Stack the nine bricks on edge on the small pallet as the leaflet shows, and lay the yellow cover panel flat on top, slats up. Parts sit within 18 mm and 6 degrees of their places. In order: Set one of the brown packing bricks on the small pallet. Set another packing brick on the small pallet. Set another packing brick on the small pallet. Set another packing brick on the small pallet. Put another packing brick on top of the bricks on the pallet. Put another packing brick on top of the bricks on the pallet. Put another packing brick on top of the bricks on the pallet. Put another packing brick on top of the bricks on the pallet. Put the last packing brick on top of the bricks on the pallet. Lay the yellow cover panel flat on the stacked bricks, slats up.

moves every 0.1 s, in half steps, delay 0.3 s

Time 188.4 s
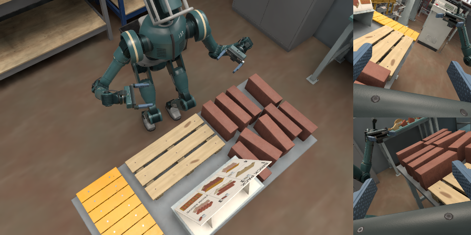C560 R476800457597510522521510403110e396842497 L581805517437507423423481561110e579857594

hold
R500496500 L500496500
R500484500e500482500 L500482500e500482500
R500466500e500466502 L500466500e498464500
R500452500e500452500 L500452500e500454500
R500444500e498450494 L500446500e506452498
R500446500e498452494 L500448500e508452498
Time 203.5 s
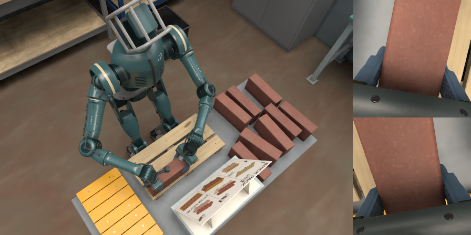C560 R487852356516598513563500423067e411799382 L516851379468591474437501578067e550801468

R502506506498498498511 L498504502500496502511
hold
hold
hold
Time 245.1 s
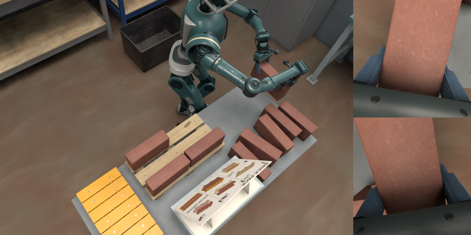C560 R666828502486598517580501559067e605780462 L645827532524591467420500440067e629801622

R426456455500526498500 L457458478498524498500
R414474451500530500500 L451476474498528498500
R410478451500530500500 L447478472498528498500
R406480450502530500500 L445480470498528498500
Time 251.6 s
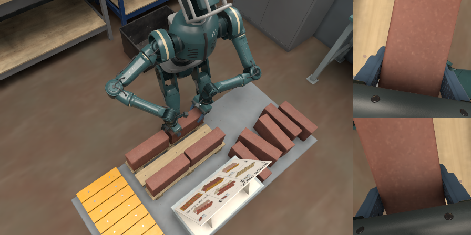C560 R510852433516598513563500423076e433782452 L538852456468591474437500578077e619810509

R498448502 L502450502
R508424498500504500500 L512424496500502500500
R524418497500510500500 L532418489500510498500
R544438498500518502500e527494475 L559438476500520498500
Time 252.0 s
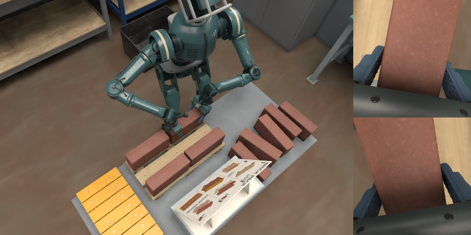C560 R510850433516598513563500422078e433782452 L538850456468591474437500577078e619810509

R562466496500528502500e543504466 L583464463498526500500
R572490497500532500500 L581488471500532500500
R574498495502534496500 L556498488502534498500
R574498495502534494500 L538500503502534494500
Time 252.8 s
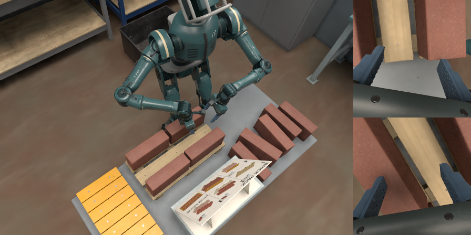C560 R532835431521597508533501406078e446783443 L558835450464592487466500594078e631798509

R582500499500534494500 L559502522500532494500
R582500499500534494500 L565502522500534494500
R584498497500532494500 L571500523500534494500
R586498497498532494500 L577500523500534494500
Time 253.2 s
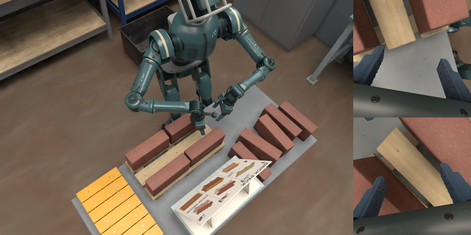C560 R549835431526596503511501401078e459787438 L569835454466594496489500599078e636795512

R588498499498532494500 L581500523500532494500
R588498501498534492500 L587502521498532494500
R588498499498534492500 L591500519498534494500
R590498499498532494500 L597500518498534494500
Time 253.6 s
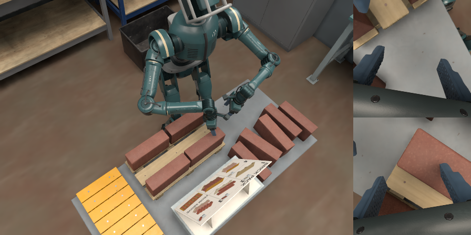C560 R567835430530595497487501401078e474790435 L584835459470595505514500599078e642792517

R592498499498532494500 L599500516498534494500
R594498499496532494500 L604502514498532494500
R596498500496532494500 L606502512496532494500
R596502502496532494500 L610506512496534494500
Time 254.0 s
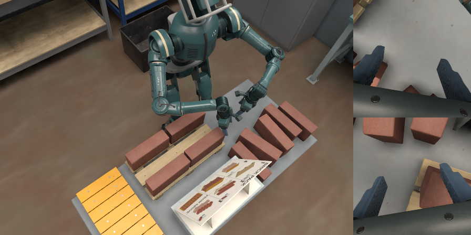C560 R586835430532594489464501407078e491792436 L604835463475596510537500593078e648789525

R596512504496534494500 L610514514496534494500
R586526505496526496500 L587528519496526494500
R564538504494512496500 L549540526496512494500
R538536503 L517538525498504496500
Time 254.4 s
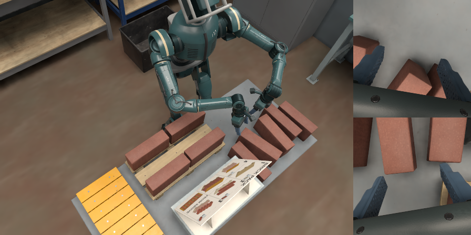C560 R608836431531592478440501420078e516792443 L629837466482597513561500580078e654785532

R514520501498500496500 L503520514
hold
hold
hold
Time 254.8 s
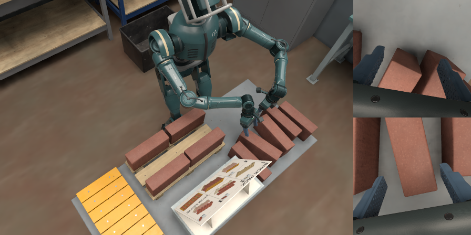C560 R618842431531591474436500424078e525793448 L636843470486598513565499576078e655786537

R506530492498498500500
R511558486498496500500
R508566488498496502500
R504554492
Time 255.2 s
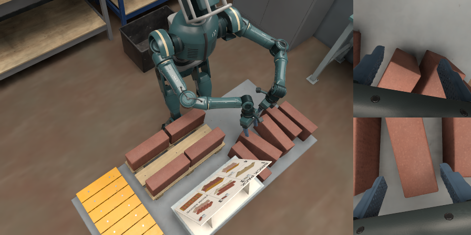C560 R618843431533591474436501423078e525793448 L636844471486598513565499576078e655786538

R502550498500498500500
R502550500
R500550500
R500544500
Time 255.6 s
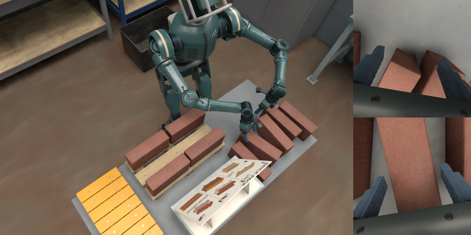C560 R619857429533591473438500422078e527798452 L636843471486598513565499576078e655786538

R500528500
hold
hold
hold
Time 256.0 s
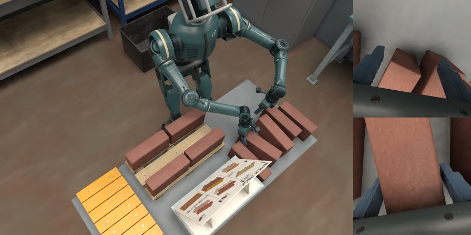C560 R619865429532591474438500422078e528801455 L636843470486598513565499576078e655786538

R500500500500500500460
R500500500500500500460
R500500500500500500460
R500500500500500500460
R500500500500500500490
R500500500500500500490
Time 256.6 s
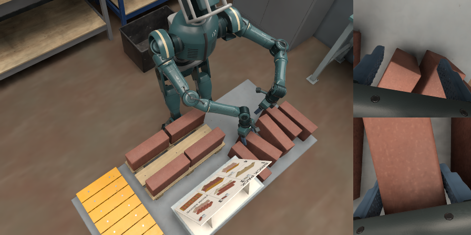C560 R619866429533591474438500422069e528801455 L636843470486598513565499576078e655786538

R498498502500500500490
R492494508
R481492515
R469492525
R461490533
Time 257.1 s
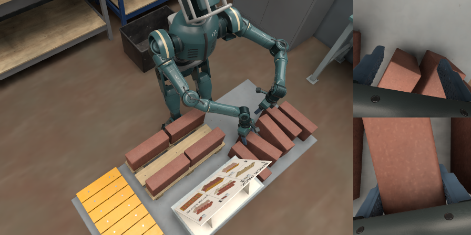C560 R619866429533591474438500422067e528801455 L636844470486598513565499576078e655786538

R457492536
R452492540
R448492544
R446492546 L488498490
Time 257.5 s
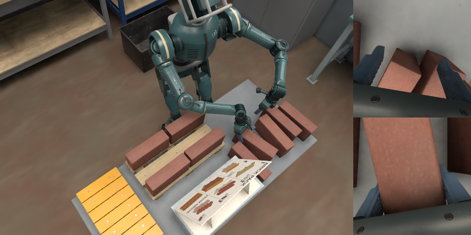C560 R613866434533591473437500422067e522803452 L636844470486598513565499576078e655786538

R448492544 L471496471
R448492544 L452496452500498500500
R448492544 L440496440
R446492544 L434496434500498500500
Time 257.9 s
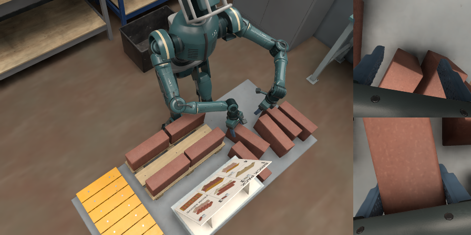C560 R603866442533590473437500422067e511807448 L634844469486598513565500576078e655787537

R446492544 L433496429500498500500
R446492544 L432496431500496502500
R446494546 L432496431
R448494544 L440496440
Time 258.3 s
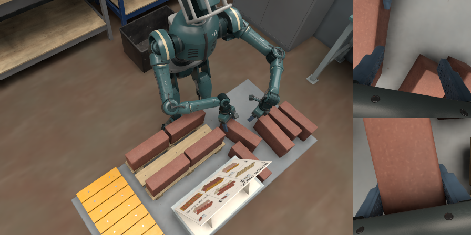C560 R592865450534590473437500422067e502809447 L622843456485598513564499577078e648787524

R452494542 L454496452
R459494535 L471498471498498500500
R469494527
R479494519
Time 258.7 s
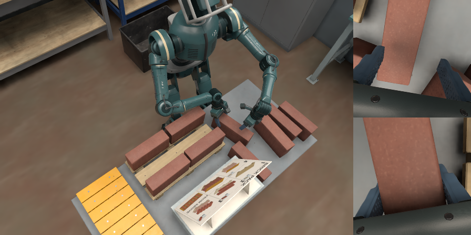C560 R581865459534590473437500422067e493812447 L608842441484598514563499578078e635787507

L500498502
hold
hold
hold
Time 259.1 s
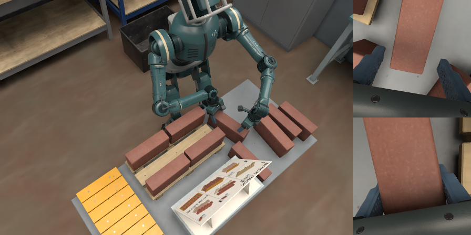C560 R577865463534590473437500422067e490813447 L607842439484598513562500578078e633787506

hold
hold
L500498502
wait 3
L496528502
L492556504502500500500
L492566504
L496556502
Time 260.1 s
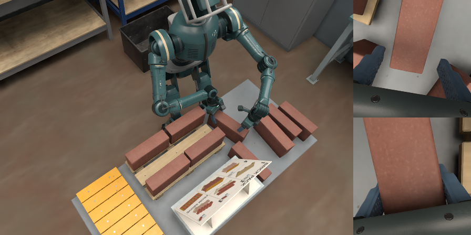C560 R577865463534590473437500422067e490813447 L607842440484598513562500578078e633787506

L498552502
L498550502
L498548500
L500542500
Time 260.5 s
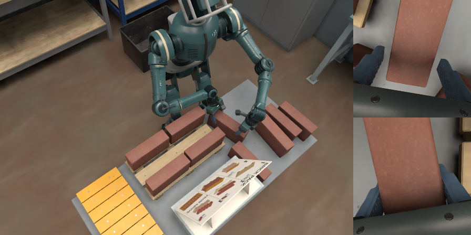C560 R577865463534590473437500422067e490813447 L606854440484598514562499578078e631792506

L500526500
hold
L500498500498500500500
L500498502
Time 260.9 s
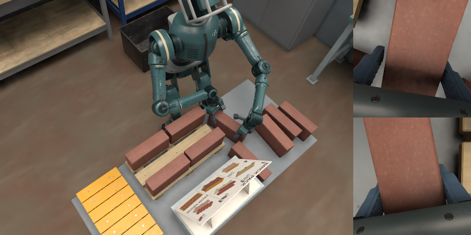C560 R577865463534590473437500422067e490813447 L606864440484598514562499578078e628796505

hold
L498498502500500500460
L498498500500500500460
L500498500500500500460
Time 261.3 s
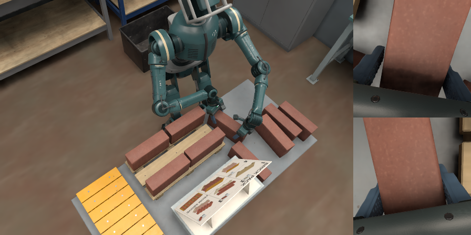C560 R577865463534590473437500422067e490813447 L606866440484598513562500578078e627796506

L498498498500500500460
R496492506 L498496498498500500490
R498488504502500502500 L498490498498500500490
R500482502500500500500 L498480498498500500490
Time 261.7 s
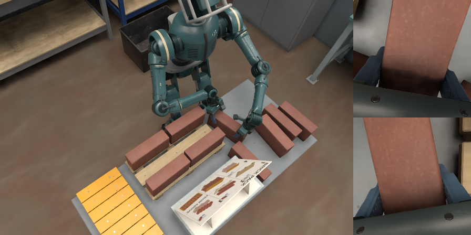C560 R577865463534590473437500422067e490813447 L606866440484598514562499578067e627796506

R500464500 L498462498
R500440500e511474482 L498438498
R502416500 L500412498
R498392504 L500386498
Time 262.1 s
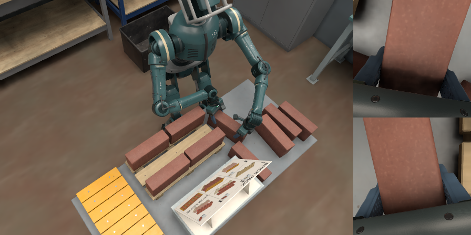C560 R577865463534590473438500422067e490813447 L606866440484598514562499578067e628796506

R498382502 L502376498
R498384502 L502378500
R498392504 L502386500
R498390504 L502386500e508462496
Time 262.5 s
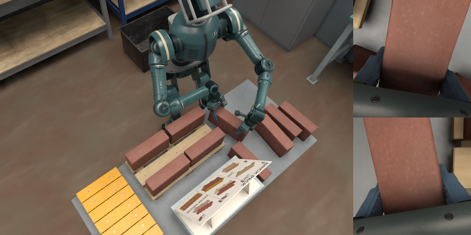C560 R577852463533590473437500422067e492808443 L606852440484598514563499578067e632791506

R498390504e525436477 L502384500e506460492
R496392502e521418473 L502386500e506446492
R496394494498498500500e511402470 L500386490e501428486
R493400482e495398472 L499394480498498500500e489422480
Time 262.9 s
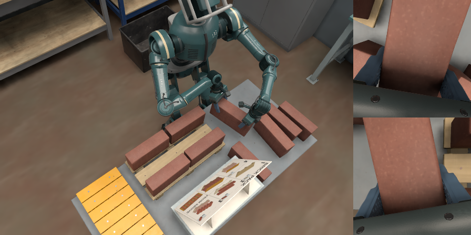C560 R577827463533590473437500422067e498796438 L606828440484598514562499578067e635780505

R488426456498490498500e461416477 L497420462498490500500e471432473
R482454435498482498500e433454482 L498448448500484500500e453452468
R482476433498482500500e436486490 L498472446500484500500e447470468
R486484449498488500500e456494496 L497480460498488500500e455482474
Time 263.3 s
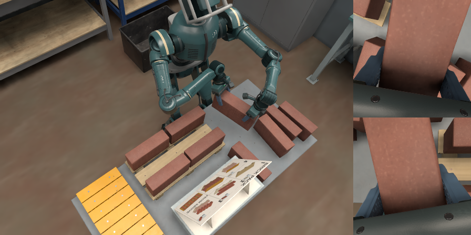C560 R577810460533590473438500422067e499781434 L606811438483598513562500579067e634770503

R491488478498492500500e476496499 L499484482e472488487
Re492496500 L500482496e488492498
L502482502500500500500e494486498
Re498494498
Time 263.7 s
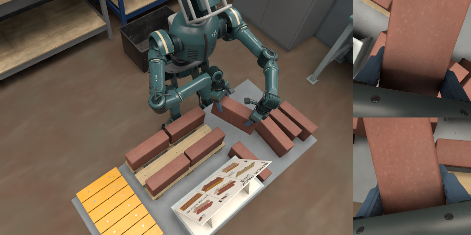C560 R574806446536590477447500415067e487776431 L605806427482598511553500585067e623764496

hold
hold
hold
B500498499
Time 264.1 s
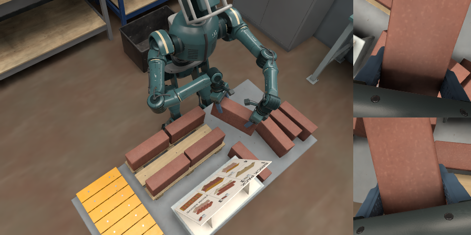C560 R574806446536590477447500415067e487776431 L605806427482598511552500585067e623763496

B501495498
B502491496
B503488493
L500484502 B504484491
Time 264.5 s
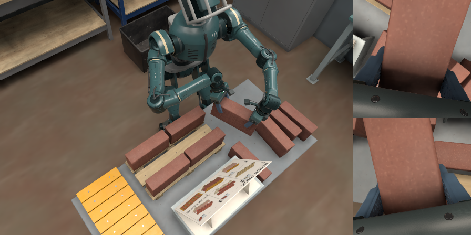C560 R573806446536590477447500415067e486776431 L605806427482598511553500585067e623763495

B505480489
B506477488
B506474486
B506472485
